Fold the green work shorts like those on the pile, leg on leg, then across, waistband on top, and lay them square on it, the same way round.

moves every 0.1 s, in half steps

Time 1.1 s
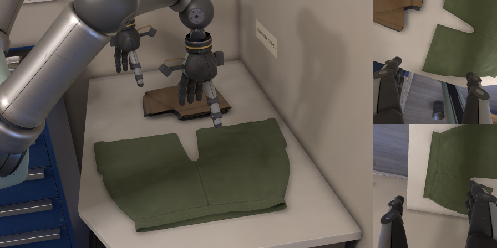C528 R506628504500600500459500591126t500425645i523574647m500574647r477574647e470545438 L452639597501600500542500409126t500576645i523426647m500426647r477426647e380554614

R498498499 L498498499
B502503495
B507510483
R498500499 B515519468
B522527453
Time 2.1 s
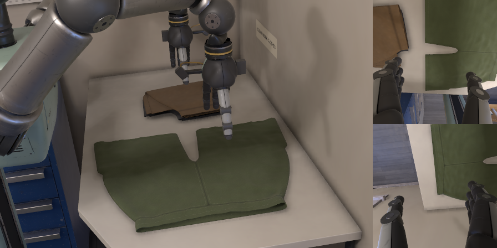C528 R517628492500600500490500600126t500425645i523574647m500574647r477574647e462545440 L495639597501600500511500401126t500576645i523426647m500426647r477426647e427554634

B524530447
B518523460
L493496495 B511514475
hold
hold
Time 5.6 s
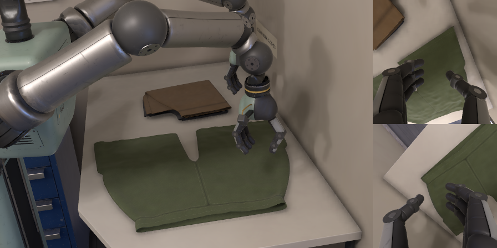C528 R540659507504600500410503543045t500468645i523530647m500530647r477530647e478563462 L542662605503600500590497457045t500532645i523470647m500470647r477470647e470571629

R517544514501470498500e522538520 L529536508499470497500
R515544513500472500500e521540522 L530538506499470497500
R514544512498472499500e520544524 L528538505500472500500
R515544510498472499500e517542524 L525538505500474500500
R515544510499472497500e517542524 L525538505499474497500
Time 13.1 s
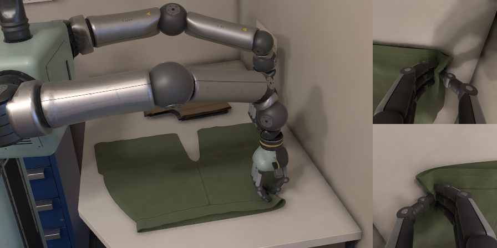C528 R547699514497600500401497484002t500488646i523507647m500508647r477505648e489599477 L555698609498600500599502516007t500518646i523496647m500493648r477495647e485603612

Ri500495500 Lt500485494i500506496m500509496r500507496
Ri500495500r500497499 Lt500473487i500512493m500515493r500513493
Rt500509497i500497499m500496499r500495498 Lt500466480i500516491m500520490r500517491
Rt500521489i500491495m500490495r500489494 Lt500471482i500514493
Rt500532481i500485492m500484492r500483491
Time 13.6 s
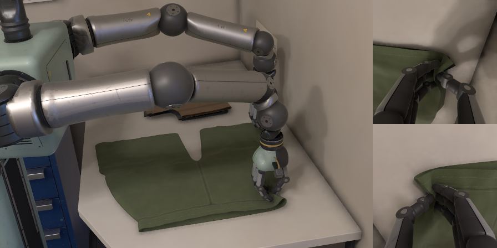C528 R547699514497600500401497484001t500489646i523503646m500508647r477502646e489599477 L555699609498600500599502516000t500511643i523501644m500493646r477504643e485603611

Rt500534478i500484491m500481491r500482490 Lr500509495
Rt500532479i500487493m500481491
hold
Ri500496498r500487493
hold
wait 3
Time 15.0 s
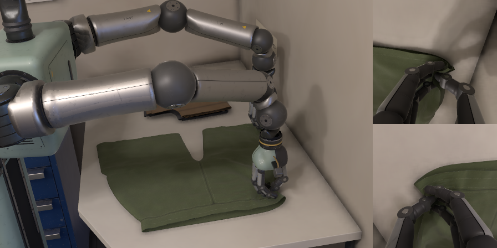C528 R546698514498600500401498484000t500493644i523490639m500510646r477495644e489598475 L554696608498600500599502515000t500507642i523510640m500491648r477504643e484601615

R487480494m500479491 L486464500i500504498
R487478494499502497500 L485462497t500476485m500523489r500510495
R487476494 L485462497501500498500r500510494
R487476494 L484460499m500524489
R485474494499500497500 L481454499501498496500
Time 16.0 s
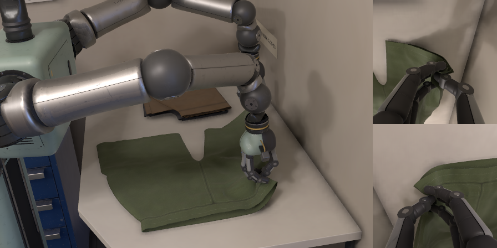C528 R540685513504600501401504484000t500493644i523489639m500510646r477494643e488587463 L545674606504600501599496515000t500506641i523511639m500490648r477504643e475585629

R480470494502500494500 L471448497502498494500e475464522
R481468492500500493500 L468448497502498494500e473470525
R480470494500502493500 L466450496500500493500e470468526
R477470494500502493500 L463452497500500493500e467462523
R474472492500500493500 L459454496501500491500e466468525
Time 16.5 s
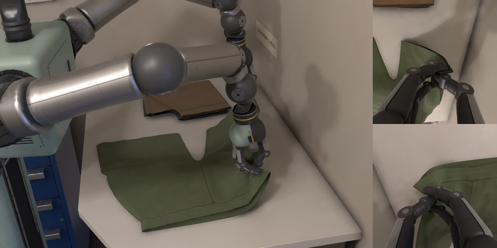C528 R535677513511599502402511484000t500493644i523489639m500510646r477494643e485581456 L537661605511599502598489515000t500506641i523512639m500490648r477504643e466575637

R474474489501500491500 L456456494501498491500
R472474491501500491500 L456458494501498491500
R471476492501500491500 L455460495503500492500e465478522
R471480492500502493500 L453464494502500494500e463470518
R470482491500502493500 L451468493500498493500e465478519
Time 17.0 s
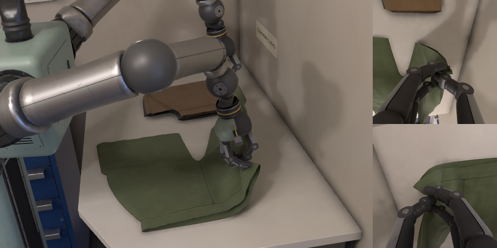C528 R528671511518598503403519485000t500493644i523489639m500510646r477494643e483577448 L525652603518598503597482515000t500506641i523512639m500490648r477504643e455569644

R470484491501500491500 L451470493501500491500
R470484491501500491500 L451474493501500491500
R471486490501502491500 L453478494501498491500m500525488
R472490491501502491500 L453480494501498491500e468488514
R472492491500500493500 L456482494502500494500e467480509
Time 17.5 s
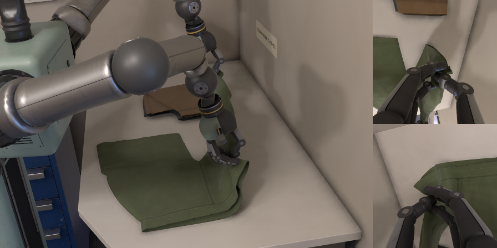C528 R520668510526596504405527485000t500493644i523489639m500510646r477494643e480574442 L513646601526596504595473515000t500506641i523512639m500490648r477504643e445567651

R472492491500500493500e491488489 L456484494502500494500e470486511
R474492492502500494500 L457486495500500493500e474496513
R477492494502502494500 L462488495500500493500
R477494494499502494500 L465490495502498494500
R480496494499500494500 L467490494502498494500
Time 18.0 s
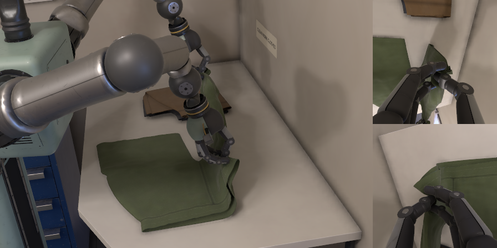C528 R514666509532595505407532485000t500493644i523489639m500510646r477494643e478571439 L503644600532595505593468515000t500506641i523512639m500489648r477504643e438565654

R483496493501500496500 L471490497501500496500
R486496493501502496500 L475492497501500496500
R490496493 L484494499
hold
R498500496500500500500
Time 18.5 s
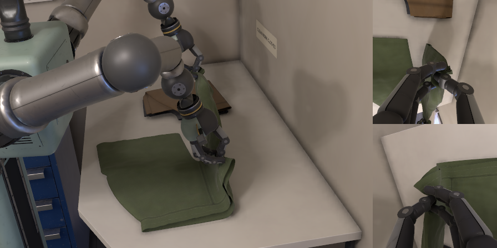C528 R512666509534594505407535485000t500493644i523489639m500510646r477494643e477571438 L499643599534594505593466514000t500506641i523512639m500489648r477504643e435566656

hold
hold
R498498496
hold
hold
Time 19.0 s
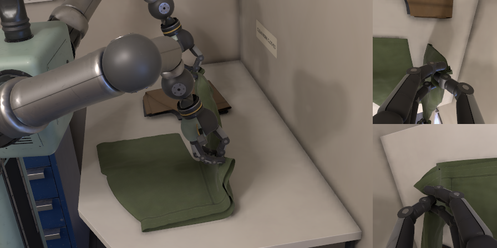C528 R512666509534594506407535485000t500493644i523489639m500510646r477494643e477571438 L499643599534594505593466514000t500506641i523512639m500489648r477504643e435566656

hold
hold
hold
hold
hold
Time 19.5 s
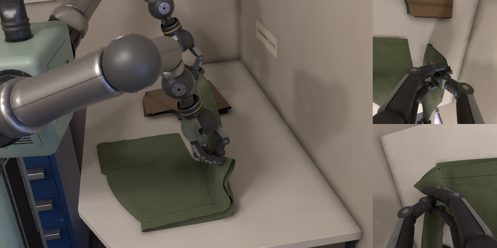C528 R512666509534594506407535485000t500493644i523489639m500510646r477494643e477571438 L499643599534594505593466514000t500506641i523512639m500489648r477504643e435566656

hold
hold
hold
R499500494 L500496500
R502500494500502500500 L504496498 B499499502
R503498492 L507496497 B497498503
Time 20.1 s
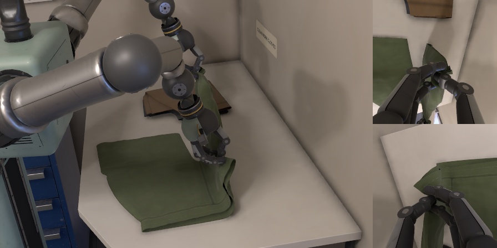C528 R512666509534594506407534485000t500493644i523489639m500510646r477494643e477571438 L500643599534594505593466515000t500506641i523512639m500489648r477504643e435566655

R504498491500502500500 L508496496500502500500 B496498504
R504498491 L509496494 B496498505
R507500490500504500500 L513496495501502498500 B495497507
R510500490 L519496496501502498500 B494497508
R511498488500504500500 L522496493498504499500 B493496508
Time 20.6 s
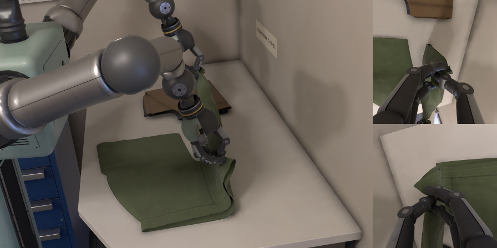C528 R512666509534594506407534485000t500493644i523489639m500510646r477494643e476571438 L500643599534594506593466515000t500506641i523512639m500489648r477504643e433565653

R511498488498506499500 L522496493498504499500 B493496509
R512498486498506499500 L525496493501504498500 B492495511
R515498486500506500500 L528496491501504498500 B491495512
R516500484500506500500 L531496490500504500500 B490495512
R517500483500506500500 L534496489500506500500e520490482 B489494513
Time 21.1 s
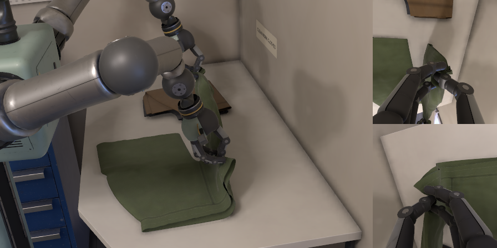C528 R512666509534594505407534485000t500493644i523489639m500510646r477494643e475572438 L500643599533594505593466514000t500506641i523512639m500489648r477504643e428564650

R517498483500506500500 L534496489499506497500 B489493514
R518498481500506500500 L535496488499506497500 B489493515
R521498480500508500500 L540496488501506498500 B488493516
R523500482500508500500 L542498488500506500500 B487493516
R521500480498508499500 L542496488498506499500 B487493517
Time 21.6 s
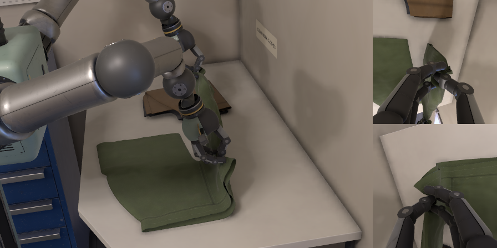C528 R512666509534594506407534485000t500493644i523489639m500510646r477494643e474573438 L500643599533594505593467514000t500506641i523512639m500489648r477504643e421562643

R521498480498508499500 L542496488499506497500 B486493517
R524498480500508500500 L545496487501506498500 B486492518
R522498479500508500500 L545496485501506498500 B486492518
R523500477501508498500 L547496484501508498500e534494472 B486491519
R525500478500508500500 L548496487498508499500e532494471 B485491519
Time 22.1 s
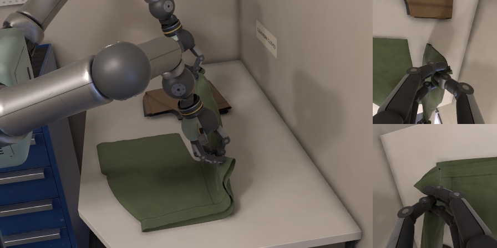C528 R512666509534594506407534485000t500493644i523489639m500510646r477494643e472574438 L500643600533594506593466514000t500505641i523512639m500489648r477504643e414562635

R525498478500510500500 L549496485498506499500 B485491519
R522498479500510500500e500500500 L546496486501506498500 B485492519
R525500478498508499500e500498500 L548496487501508498500 B485492519
R524500480498508499500 L547496489499508497500 B486492519
R525500481500508500500 L547498489499506497500 B486492519
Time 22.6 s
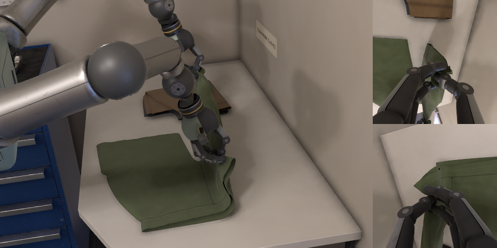C528 R513666510534594506407534485000t500493644i523489639m500510646r477494643e470574439 L499643600534594505593466515000t500505641i523512639m500489648r477504643e407561625

R524500480500508500500 L548496487500506500500 B486492518
R524498480500508500500 L546496486500508500500 B485492518
R522498479500508500500 L544496486501508498500 B486492518
R521498480500508500500 L542496488499506497500 B487492517
R523500482500508500500 L543496491499506497500 B487492517
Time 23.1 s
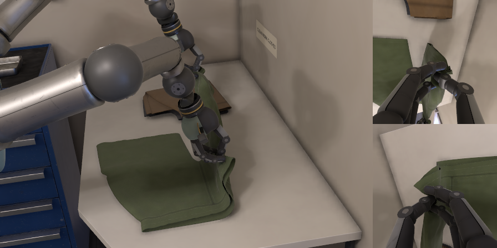C528 R512666510534594506407534485000t500493644i523489639m500510646r477494643e468575439 L500643600534594505593466515000t500505641i523512639m500489648r477504643e403563614

R523500482500508500500 L541498490501506498500 B487493516
R520498482498508499500 L538496490501506498500 B487493516
R517498483499506497500 L536494491501506498500 B488493515
R517498485501506498500 L535496492500504500500 B489493514
R517498485500506500500 L533496491498504499500 B490494513
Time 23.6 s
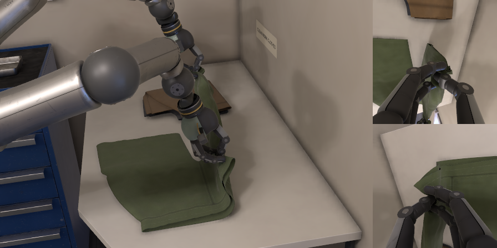C528 R513666510534594506407535485000t500493644i523489639m500510646r477494643e467576439 L499643600533594506593466515000t500505641i523512639m500489648r477504643e400565603

R517500485500506500500 L532496493499504497500 B491495512
R514500487500506500500 L528496495501504498500 B491495512
R512498489 L525496495501504498500 B491495511
R511498488498504499500 L522496496 B492496510
R508498488498504499500 L518496495500502500500 B494497508
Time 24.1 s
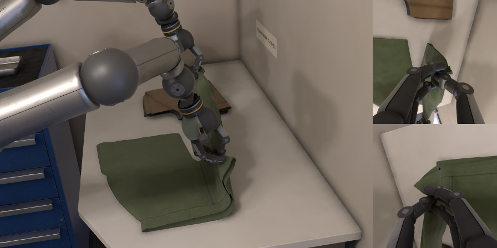C528 R513666510534594506408535484000t500493644i523489639m500510646r477494643e466577439 L499643600534594506593466515000t500505641i523512639m500489648r477504643e399568594

R508498491500504500500 L517496497500504500500 B495497507
R507500493500504500500 L516496499 B495497506
R506500492 L511496498499502497500 B495497506
R503498492500502500500 L506494499 B497498504
L502494501 B498499503
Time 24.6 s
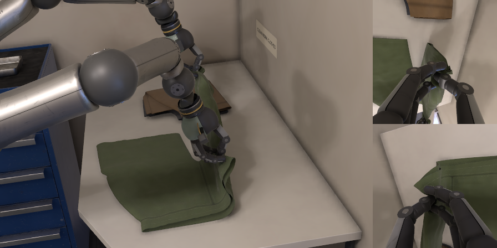C528 R513666510534594506408535484000t500493644i523489639m500510646r477494643e466577439 L499642600534594505593466515000t500505641i523512639m500489648r477504643e398570589

R501498496 L502498501
hold
hold
hold
R497498498500502500500
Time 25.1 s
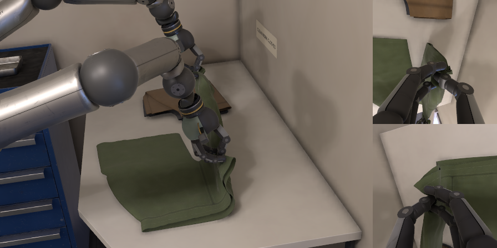C528 R513666510534594506407535484000t500493644i523489639m500510646r477494643e466577439 L500643600534594505593466515000t500505641i523512639m500489648r477504643e398570589

hold
hold
R497498501500500500500 L496498499500500500500
hold
hold
